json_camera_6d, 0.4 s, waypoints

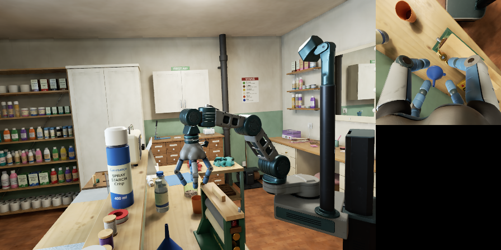R 26 227 875, 6 99 10, 8 10 -99, 60, tips 0 -40 157, 44 0 158, 0 40 158, -39 0 157. Base. Camera 564, -6 -99 -10
{"arm": {"position": [0.026, 0.227, 0.875], "rotation": [0.994, -0.073, 0.077, 0.084, 0.096, -0.992], "gripper": 0.060, "thumb": [0.000, -0.040, 0.157], "index": [0.044, 0.000, 0.158], "middle": [0.000, 0.040, 0.158], "ring": [-0.039, 0.000, 0.157]}, "base": [0.000, 0.000, 0.000]}

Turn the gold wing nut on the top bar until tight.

{"arm": {"position": [0.002, 0.226, 0.907], "rotation": [0.996, -0.068, 0.053, 0.060, 0.097, -0.993], "gripper": 0.060, "thumb": [0.000, -0.040, 0.157], "index": [0.039, 0.000, 0.157], "middle": [0.000, 0.040, 0.157], "ring": [-0.039, 0.000, 0.157]}, "base": [0.000, 0.000, 0.001]}
